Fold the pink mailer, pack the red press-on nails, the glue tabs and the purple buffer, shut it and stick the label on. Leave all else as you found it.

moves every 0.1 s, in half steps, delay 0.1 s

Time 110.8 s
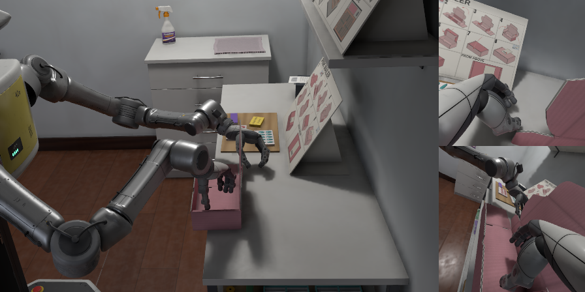C528 R484695539502600506554494584074t511506634i525596635m506596635r489597632e409667455 L517700588517565425403499478030t515472634i525427635m506426635r488426631e405682659

hold
hold
hold
hold
R494498497 L497496497
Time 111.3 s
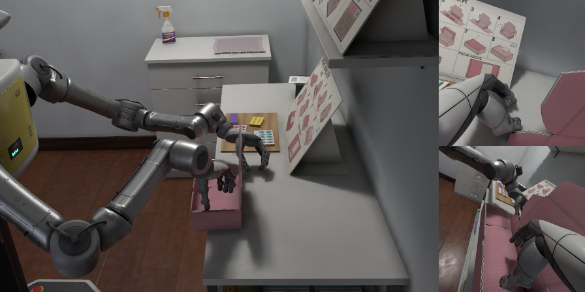C528 R484695539502600506554494584074t511506634i525596635m506596635r489597632e409667455 L517701586517565426403500477030t515472634i525427635m506426635r488426631e404684658

hold
hold
hold
R497518494499502501500
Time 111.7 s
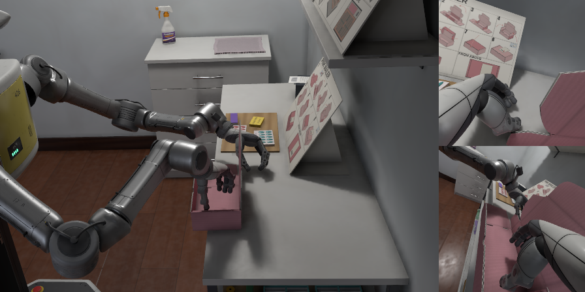C528 R484695539502600506554494584074t511506634i525596635m506596635r489597632e409667454 L517700586517565426403500477030t515472634i525427635m506426635r488426631e404684658

R497538492496502502500
R495552493494500503500
R497548497493500502500
R499542499
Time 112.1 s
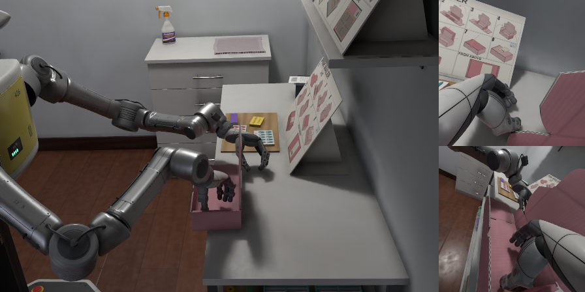C528 R483705537501600502555498583074t511506634i525596635m506596635r489597632e408670455 L517700586517565426403500477030t515472634i525427635m506426635r488426631e404684658

R499532499496502502500
R497520497t500501500
R497520497
Rm500501501
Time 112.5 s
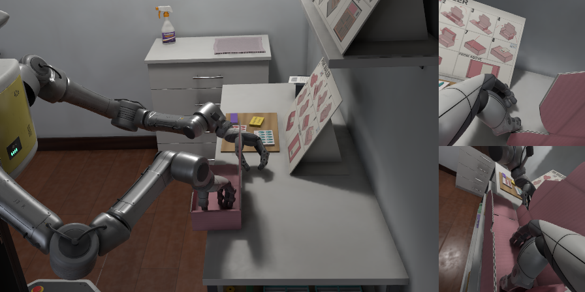C528 R483706538501600500555499583075t511505634i525596635m507596634r489597632e408671456 L516700586517565426403500477030t515472634i525427635m506426635r488426631e404683658

hold
Rt500502500
Rt500502501
Rt500503501m500502502 L496500499
L480498498496500499500
L463498496489498498500
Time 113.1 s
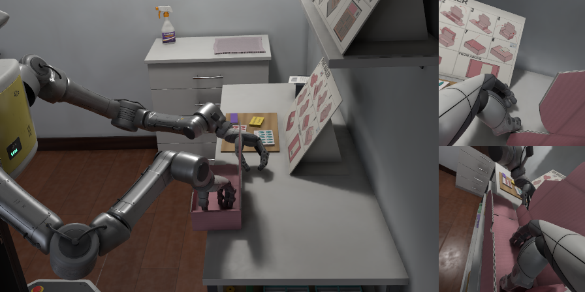C528 R483706538501600500556499583075t511505634i525596635m507595635r489597632e408671456 L516700586517565426403500477030t515472634i525427635m506426635r488426631e404684658

L455500496486498498500
L454502494486500498500
Rt501504500 L457502488480500495500
Rm499503502 L459504479476500494500e455536496
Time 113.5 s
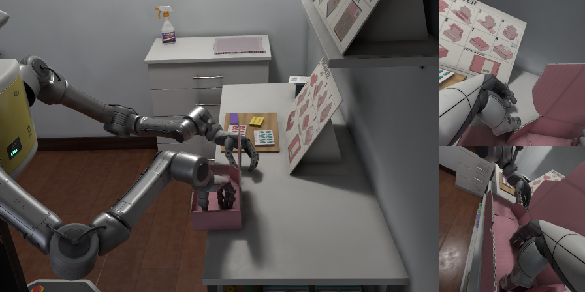C528 R483706538501600500556499583075t511505634i525596635m507595635r489597632e408671456 L507700585519557420403500476029t515472634i525427635m506426635r488426631e397690660

L469504472477500495500
L480502463481500497500
L488502457487500496500t500502500
L492500452491500498500t500502500
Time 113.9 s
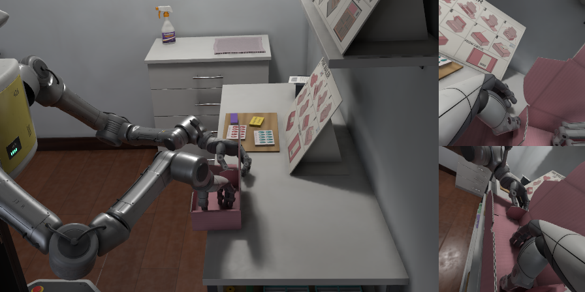C528 R483706538501600501555499583075t511505634i525596635m506595635r489597632e408671456 L501700578521543412403500476029t515471634i525427635m506426635r488426631e389697657

L492500452t499503501
Rt501505500m499504501 L489500452
L487500455
Rt501505501m499504502 L487500458t500498500i500501500m500501500r500502500
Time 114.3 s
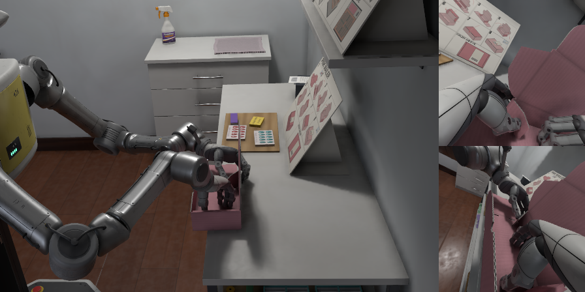C528 R483706538501600501555499583075t511505634i525596635m506596635r489597632e408671456 L500700569522541411403500476032t514474635i525427635m506426635r488425632e388701649

L494500471i500504500r500501500
L501500484m501500500
L504500493t502483496i499508498m500504499r500504499
Rt501506500 L505500494t503467488i498515495m500509497r500507498
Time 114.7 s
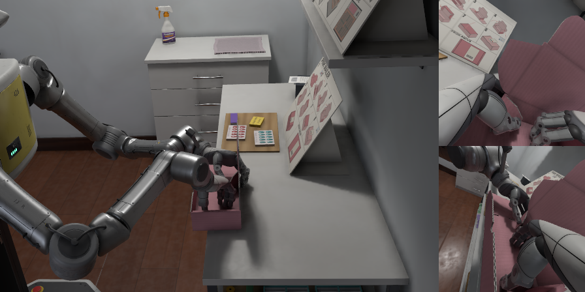C528 R483706538501600501555499583075t511505634i525596635m506595635r489597632e408671456 L499700564522541411403500476029t515472635i525429635m507426635r488424632e388703644

Lt505458480i498522491m499512495r500509497
Rm499505501 L503500497t502473486i498521491m499510496r500509497
Lt500479490i498521492m500511497r500508498
L500498500t499480490m500511497
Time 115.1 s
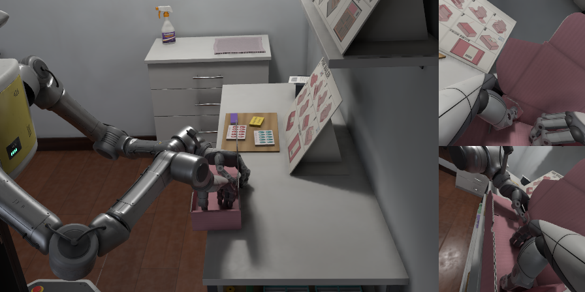C528 R483706538501600501555499583074t511505634i525596635m506596635r489597632e408671456 L500700564522541411403500476002t519452629i524434634m506431633r488429630e389703643

Lt499479490i498521492
Rt501506501 Lt498481491i498520492m499511496r501507498
Lt497486495i498515495m499509497
Lt496491497i498512496m500507497
Lt495496499i498509497m500506498r500506498
Lt496498500i499506498m500504499r500502499
Rm499505502 L494500497t499499500i500502500m500501500r500501500
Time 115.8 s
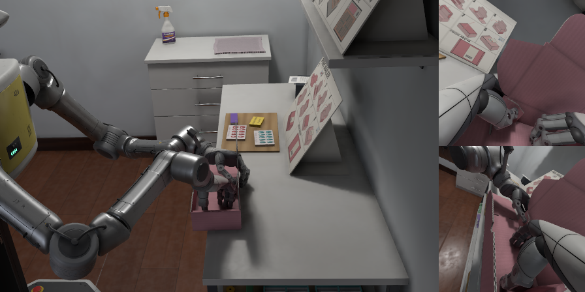C528 R483706538501600500555499583074t511505634i525596635m506596635r489597632e408670456 L500700564522541411403500476003t518453631i525435635m507433634r489430631e389703643

L491500498t500499499i501500500m499500500r500499500
L490500499t500500499i500500499m500500499
Rt501507500m499506502 L490500505t500499499i500502499r500502499
L500500527t500500499i499502499m500502499r500502499
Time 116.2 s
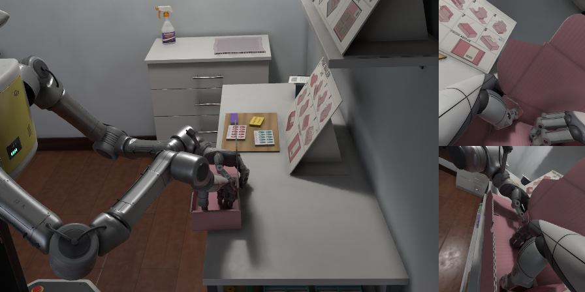C528 R483706538501600501555499583074t511505634i525596635m507596635r489597632e408670456 L499700564522541411403500476007t518454630i526432635m506429635r489426632e388703643

L511500553t500502500i499501499m500501499r500501499
L516500577500500500500t499508501i499497499m499497499r500496499
L512500587t497518503i500491500m500491500r500491500
L491498584t497519503m500492501e484470577
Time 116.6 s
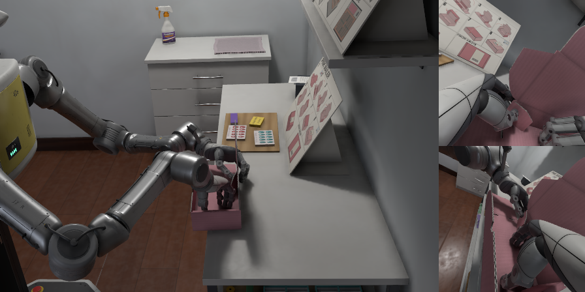C528 R483706537501600501555499584074t511506634i525596635m507597636r489597632e408671456 L501700575522541411403500476014t517459631i525431634m506428634r489425630e387699655

Rt501506500m498505501 L468498574t498513502i500495501m500496501r500497501
L443496556t499505501i500498501m500500501r500501501
L430496541r500503500
Rm497505501 L421494533t500501501
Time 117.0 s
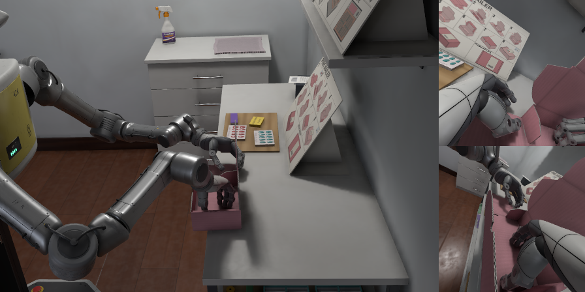C528 R483706538501600501555499584074t511506634i525596635m507596635r489597632e408671456 L494699588522541411403500476036t514475633i525423635m506422635r489419631e380697665

L418496528t500499501i500502500m500502500
L416498518t500498500r500504500
L415500509t501486497i499508498m500505498
L414500505t500498500i500501500m500501500r500502500
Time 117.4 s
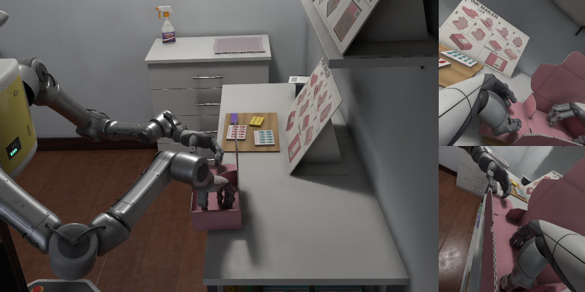C528 R483706538501600501555499584075t511506634i525596635m506597635r489597632e408670456 L475698594522541412403500476033t515474634i525425635m506424636r489424631e361700673

L414500500t500491498i500505499m500503499r500501500
Rm499504502 L423504484t499505501i501498501m500500501
Rm499503502 L438508467
L465510455
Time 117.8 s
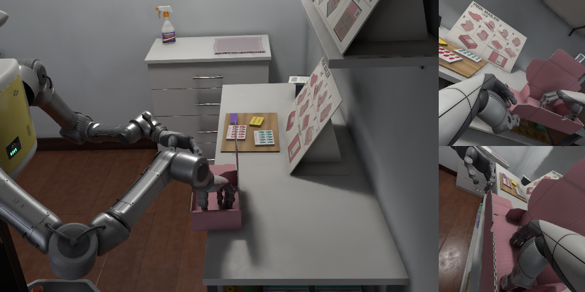C528 R483706538501600501555499584075t511506634i525596635m506597635r489597632e408671456 L458699593522541412403500476025t516468633i525428635m506427635r489425631e347704671

Rt501507501 L492510452i500499500e507522466
L521506465
L537504483
L542500492
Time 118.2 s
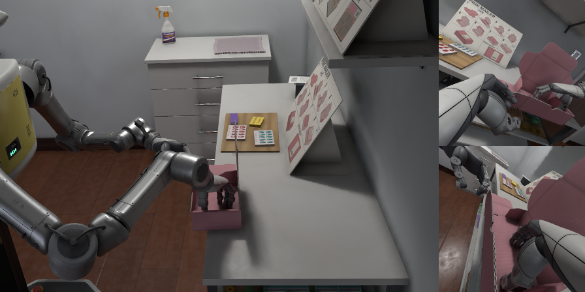C528 R483706538501600501555499583075t511506634i525596635m506597635r489597632e408671456 L457700585522541411403500476029t515472634i525427635m506426636r489425631e348707666

L541500491
Rm499503501 L537498483
L534498474m501499500
L524500465
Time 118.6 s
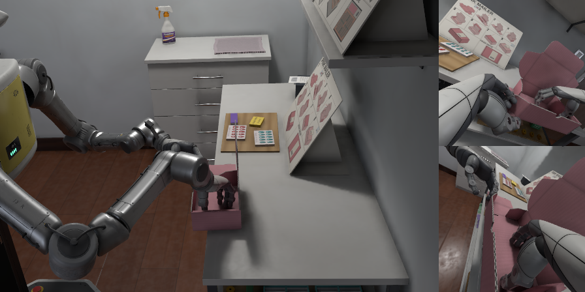C528 R483706538501600501555499583075t511506634i525596635m506597635r489597632e408671456 L466700583522541411403500476029t515472634i525427635m506427635r489425631e357707664

L512500457
Rt501507500m499502502 L504500455i500498501
L504500455
L505500456
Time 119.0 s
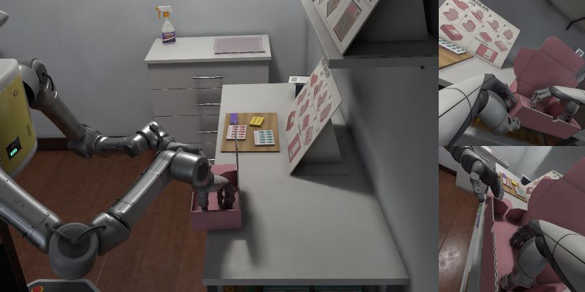C528 R483706538501600500555499583075t511505634i525596635m506597635r489597632e408670456 L469700575522541411403500476030t515472634i525426635m507426635r489425631e361710656

L506500454
L508500456
Rm500502501 L508500459t500499500i500502499m499502500r500501500
Rt501508500 L502500474t501496500m499505500r500504500
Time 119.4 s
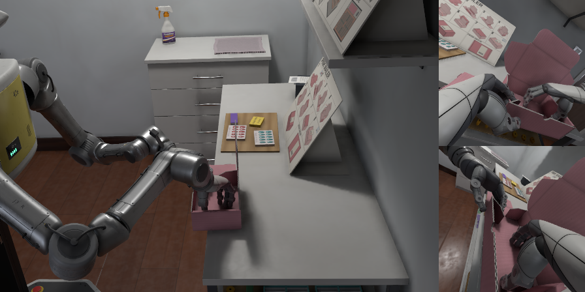C528 R483706538501600501555499583075t511505634i525596635m506597635r489597632e408671456 L471700566522541411403500476030t515472634i525425636m507426635r489425631e364712648

L497500489r500504500
L491500498t501496500i500499500m500502500r500504500
L493500499t500497500i500499500m500499499r500504500
Rm499501502 L496500499t500497500r500504500
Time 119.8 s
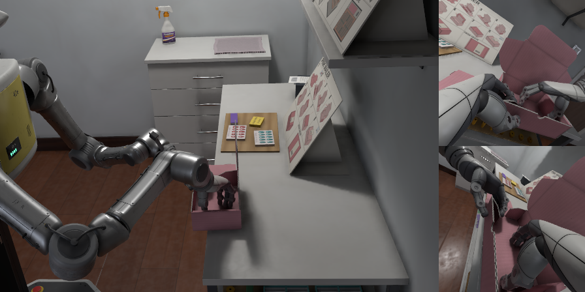C528 R483706537501600501555499583075t511506634i525596635m507597635r489597632e408671456 L470700563522541411403500476024t515468634i525427635m506430636r489430631e365713644

Rm499500502 Lt501487496i499508498m500506498
Rt501507501 Lt503472489i498517495m500511497r500504499
Lt505462480i498523492m500514495r500506498
Lt503469483r500506498
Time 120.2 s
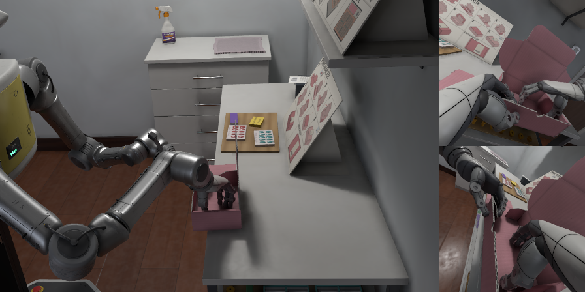C528 R483706537501600501556499583074t511507634i525596635m506598636r489597632e408671456 L470700562522541411403500476005t518457631i524436633m506435634r489433631e364714644

Lt502473486m500510496
Rm501499501 Lt502476489i498513496m499510497
Lt501480491i498511497m499509498r500504499
Rt501506500m501498501 Lt500485494i499507498m499506498r500503499
Lt499492497i500503499m500503499r500501500
Lt498497499i501500500m500502499
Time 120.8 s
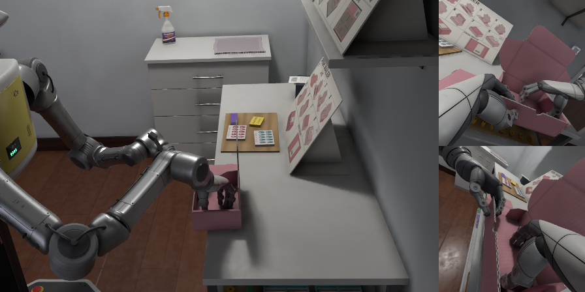C528 R483706538501600501556499583074t511506634i525596635m506597636r489597632e408671456 L470700563522541411403500476006t517458632i524436634m506436635r489434631e364714644

Rt501506500m501498501 Lt498500500i500498500m500501499
Lt498502501i500497501m500500499
Lt498500501i500500501m500502500
Rt501506500m501497500 Lt499498500i500501500r500501500
L501500501t500498499i500501499m500501500r499500500
Rm501497501 L506500503t500499499m500499499r500499500
Rt501506501 L509500502t500500499i500498500
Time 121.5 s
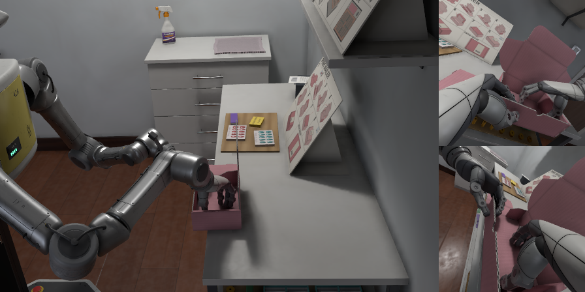C528 R483706538501600501556499583074t511506633i525596635m506598635r489597632e408671457 L470700563522541411403500476010t517461633i524435634m506435635r489434631e365713644

Rm501496501 L507500507t500498499i500500501m500500499r501500500
L500500527i500500501m500500501
Rt501505501 L492500550t500498499i500498500m500498501r500498500e488484551
Rm502495501 L492500571t500502499i500494499m500494500r500494500
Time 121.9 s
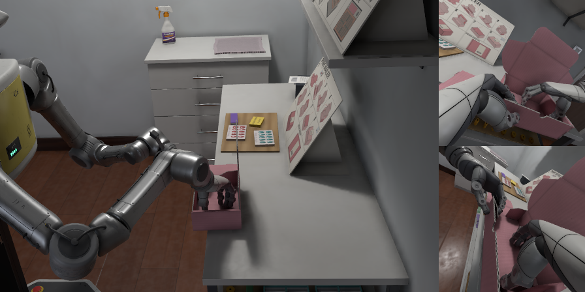C528 R484706538501600500556499583074t511506634i525596635m506597635r489597632e408671457 L471700566522541411403500476012t517462633i524434635m506434635r490434631e365713646

L494500581t498511501i500488500m500490500r499489500
L495500582497498500500t498512501i500489501
L492502582496496499500t498509501i501494501
L482504579494494497500t499505501
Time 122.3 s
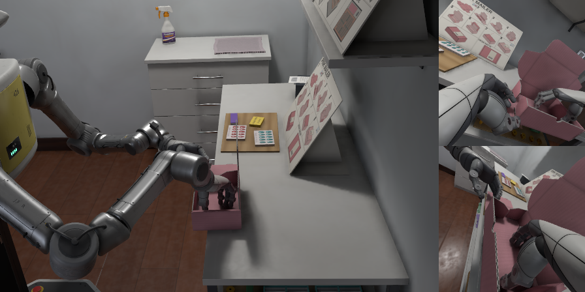C528 R484706538501600500556499583074t511506634i525596635m507596635r489597632e408671457 L469701583523540411403500475032t515472633i524422635m506424635r489424631e360708661

L471508576493492499500i500502500
Rt501506500m501496501 L464512572493490499500
L462518568491490498500
L471538549491490498500
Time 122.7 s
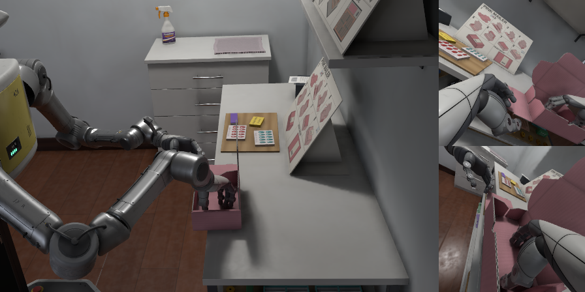C528 R484706538501600500556499583074t511506634i525596635m507596635r489597632e408671457 L462703601530534411405500469036t514475634i524423635m506424635r489423631e343704671

Rm500496501 L483560530493492499500
L495564512496494499500
L500554503
L501530499
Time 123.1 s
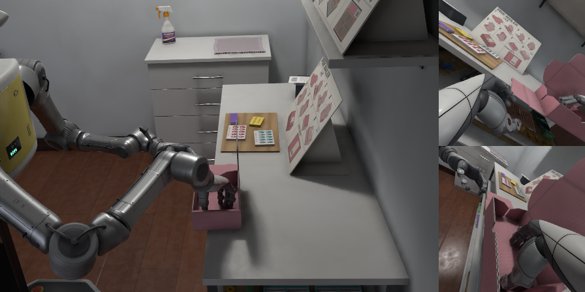C528 R484706538501600500556499583074t511506634i525596635m507596635r489597632e408671457 L460713605534531411406500465035t514475634i524423635m506424635r489423631e336705669

Rt501506500 L501510499
hold
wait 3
L501500499
hold
